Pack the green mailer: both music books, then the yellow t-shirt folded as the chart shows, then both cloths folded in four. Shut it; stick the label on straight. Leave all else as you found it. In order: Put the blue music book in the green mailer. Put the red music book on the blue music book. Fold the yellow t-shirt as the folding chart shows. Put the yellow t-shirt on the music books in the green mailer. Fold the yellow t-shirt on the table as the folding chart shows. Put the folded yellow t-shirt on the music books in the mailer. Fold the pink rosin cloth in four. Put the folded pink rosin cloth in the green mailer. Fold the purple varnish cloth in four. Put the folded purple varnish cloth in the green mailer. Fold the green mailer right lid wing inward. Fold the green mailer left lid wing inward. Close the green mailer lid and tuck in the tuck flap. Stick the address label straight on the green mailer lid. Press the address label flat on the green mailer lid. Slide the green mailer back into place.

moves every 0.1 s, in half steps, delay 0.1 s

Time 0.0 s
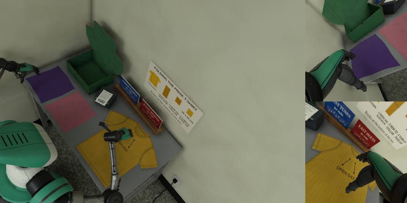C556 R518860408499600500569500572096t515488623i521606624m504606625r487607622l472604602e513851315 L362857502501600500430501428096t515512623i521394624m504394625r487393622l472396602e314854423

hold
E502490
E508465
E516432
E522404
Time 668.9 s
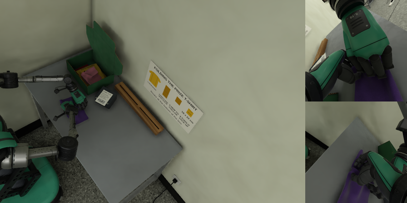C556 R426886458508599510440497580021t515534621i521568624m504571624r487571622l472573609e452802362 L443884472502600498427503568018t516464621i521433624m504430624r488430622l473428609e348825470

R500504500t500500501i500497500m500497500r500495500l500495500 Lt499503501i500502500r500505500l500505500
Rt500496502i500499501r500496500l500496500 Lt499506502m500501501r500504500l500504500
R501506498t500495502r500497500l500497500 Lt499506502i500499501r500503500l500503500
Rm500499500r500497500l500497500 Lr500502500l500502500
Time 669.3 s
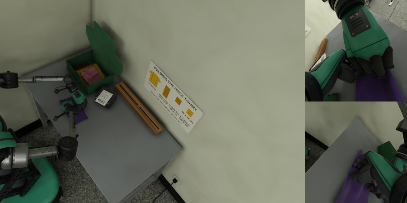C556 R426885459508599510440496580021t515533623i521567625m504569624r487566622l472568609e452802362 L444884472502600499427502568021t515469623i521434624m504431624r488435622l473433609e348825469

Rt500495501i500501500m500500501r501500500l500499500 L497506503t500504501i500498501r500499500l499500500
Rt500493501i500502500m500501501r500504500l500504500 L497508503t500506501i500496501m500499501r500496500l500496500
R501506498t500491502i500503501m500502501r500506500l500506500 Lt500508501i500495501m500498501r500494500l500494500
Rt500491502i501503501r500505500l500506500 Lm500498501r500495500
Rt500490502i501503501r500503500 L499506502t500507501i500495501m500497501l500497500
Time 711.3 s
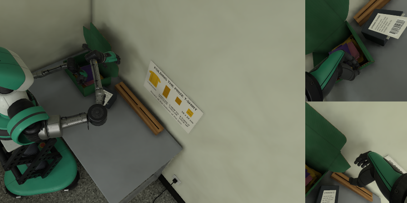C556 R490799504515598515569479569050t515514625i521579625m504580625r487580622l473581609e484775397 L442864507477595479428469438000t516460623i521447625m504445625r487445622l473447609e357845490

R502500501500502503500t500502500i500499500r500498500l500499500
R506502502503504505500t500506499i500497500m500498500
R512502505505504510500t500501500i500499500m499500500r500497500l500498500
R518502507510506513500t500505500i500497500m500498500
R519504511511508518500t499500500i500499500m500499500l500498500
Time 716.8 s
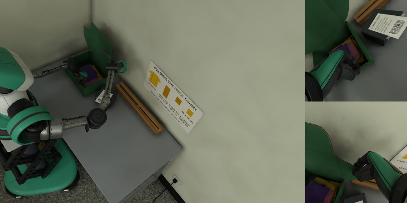C556 R500822519473587542583500555000t515540624i521552625m503553624r487553622l472550609e482793401 L442864507477595479428469438000t516460623i521447625m504445625r487445622l473447609e357845490

R485498493500522500500
R485498493500522500500
R485498493500524500500
R484498494500524500500e499494504 Lr500500501
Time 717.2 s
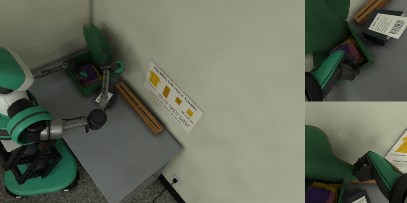C556 R497822518481587546592500539000t515540624i521552625m503553624r487554622l472550609e482793400 L442864507477595479428469438000t516460623i521447625m504445625r487445622l473447609e357844490

R485498495500524500500e499494507
R484498497500524503500e497496510
R484500497500524503500 Lr500503499
R483498499500524503500
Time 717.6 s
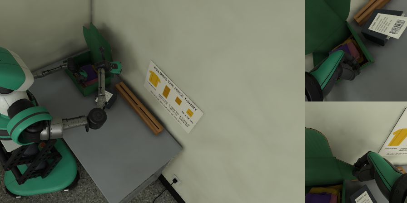C556 R495822517487586549597500525000t514540624i521551625m503553624r487555622l472550609e481792402 L442864507477595479428469438000t516460623i521447625m504445625r487445623l473447609e357845490

R483500499499526504500
R482498500498526506500r501493497
R484498500499524504500
R486498501499520504500
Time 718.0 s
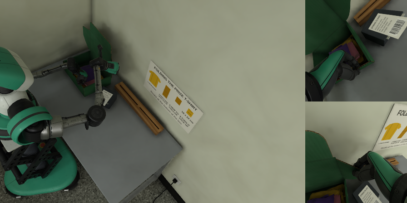C556 R492822517494586550600503507000t514540624i521551625m503553624r487554622l472550609e480792406 L442864507477595479428469438000t516460623i521447625m504445624r487445623l473447609e357845490

R487498500499516504500
R490498499500512503500
R494498500
hold
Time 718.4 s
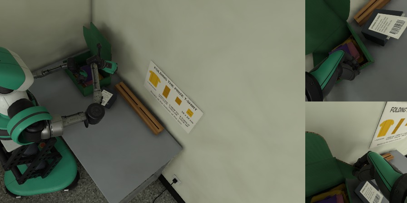C556 R491822517497586550600505499000t514540624i521552625m503553624r487554622l472550609e478793408 L442864507477595479428469438000t516460623i521447625m504445624r487445623l473447609e357845490

hold
R494498500500506503500
R492498501499512504500
R487498502500518506500
R487498502500520506500
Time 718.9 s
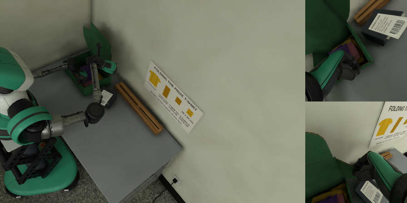C556 R490822517498587550600506494000t514540624i521552625m503553624r487554622l472550609e477792411 L442864507477595479428469438000t515460623i521447625m504445624r487445623l473447609e357845490

R485498503500524506500e486494525
R483498501502526507500e485492527
R482500503502528507500
R483498504502528507500
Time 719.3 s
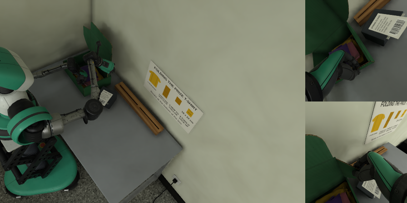C556 R487822517503586551597511477000t515539624i521552625m503553624r487554622l472550609e474792416 L442864507477595479428469438000t515460623i521447625m504445624r487445623l473447609e357845490

R483500504502528507500
R483500504503528508500
R483500504505530510500
R484498507505532510500
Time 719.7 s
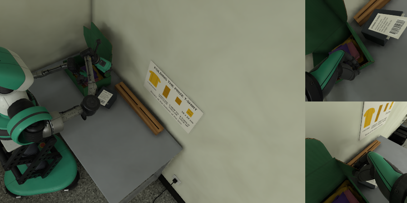C556 R484822518508585551590516459000t515539624i521551625m503553624r487554621l472550609e469792422 L442864507477595479428469438000t516460623i521447625m504445624r487445623l473447609e357845490

R484498507505532510500
R485498508508530509500
R487500510508530509500e476486525
R488498508506528508500e479474524
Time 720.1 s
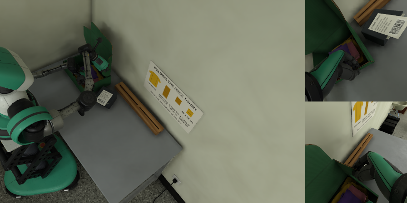C556 R481822520514584552577524441000t514539624i521551625m503553624r487554621l472550609e463791428 L442864507477595479428469438000t516460623i521447625m504445624r487445623l473447609e357845490

R489498509508528506500e479472524
R488498511508528506500e476476522
R488498511510528506500e476476525
R491498511510528506500e476478519
